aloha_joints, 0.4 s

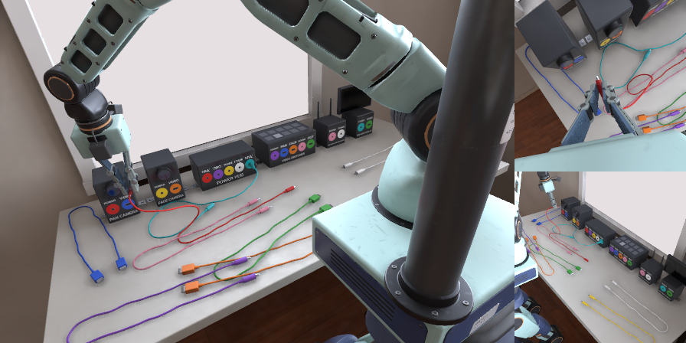R joints -55 47 -13 76 -5 52 66, 502 415 938, 24 -8 -97, -28 -96 1, 10. Torso joints 366. Base. Camera -208 390 1303, 79 -36 -50, -46 -88 -10
[-0.960, 0.813, -0.224, 1.331, -0.090, 0.907, 1.145, 0.08, 0.366, 0.000, 0.000, 0.000]

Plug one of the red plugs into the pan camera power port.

[-0.874, 1.086, -0.125, 0.986, -0.104, 0.905, 0.907, 0.00, 0.366, 0.000, 0.000, 0.000]
